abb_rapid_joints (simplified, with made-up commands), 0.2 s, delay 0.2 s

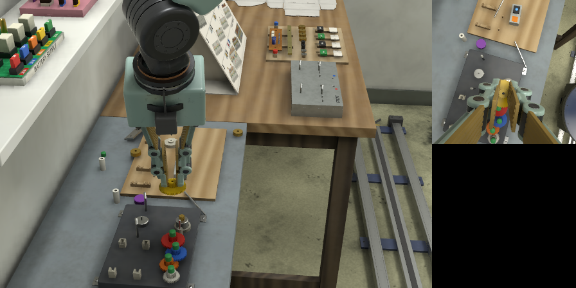R joints -10 27 112 -26 44 111, 712 23 161, 5 -30 -95, -99 -15 0, 14. Torso joints 28. Base. Camera 542 870 759, 9 -84 -53, -99 -10 0
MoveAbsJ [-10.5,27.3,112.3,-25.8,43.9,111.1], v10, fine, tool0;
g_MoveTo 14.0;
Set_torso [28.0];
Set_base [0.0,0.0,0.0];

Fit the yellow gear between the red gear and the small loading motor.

MoveAbsJ [-12.0,30.4,112.9,-27.7,44.4,123.0], v150, fine, tool0;
g_MoveTo 0.0;
Set_base [0.0,-0.1,0.0];
